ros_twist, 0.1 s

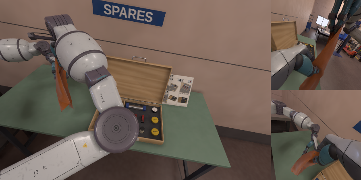R 626 57 519, -7 4 -100, 49 87 0, 0, tips 20 51 154, 30 63 155, 8 61 154. L 627 137 352, -63 -48 -61, -61 79 0, 0, tips 20 -50 154, 31 -64 155, 8 -60 154. Base. Camera 296 -562 928, 67 31 -67, 52 -84 13

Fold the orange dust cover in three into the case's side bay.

right_twist: {linear: {x: -0.009, y: 0.015, z: -0.006}, angular: {x: -0.01, y: 0.08, z: 0.42}}
right_gripper: {position: 0.000}
right_thumb: {thumb_x: 0.000, thumb_y: 0.000, thumb_z: 0.000}
right_index: {index_x: 0.000, index_y: 0.000, index_z: 0.000}
right_middle: {middle_x: 0.000, middle_y: 0.000, middle_z: 0.000}
left_twist: {linear: {x: -0.029, y: -0.011, z: -0.020}, angular: {x: -0.13, y: 0.14, z: 0.00}}
left_gripper: {position: 0.000}
left_thumb: {thumb_x: 0.000, thumb_y: 0.000, thumb_z: 0.000}
left_index: {index_x: 0.000, index_y: 0.000, index_z: 0.000}
left_middle: {middle_x: 0.000, middle_y: 0.000, middle_z: 0.000}
cmd_vel: {linear: {x: 0.000, y: 0.000}, angular: {z: 0.00}}
